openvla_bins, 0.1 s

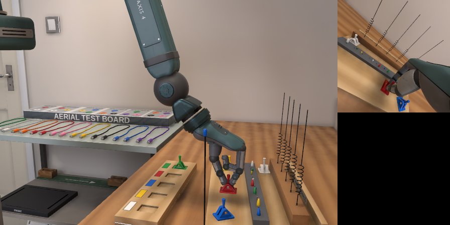R 131 147 727, 7 98 20, 95 0 -31, 0, tips 15 38 124, 16 55 125, 7 44 66. Base. Camera 342, -1 -98 -19

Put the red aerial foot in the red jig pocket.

125 127 131 129 128 128 0 128 128 128 128 128 128 128 128 128 128 128 128
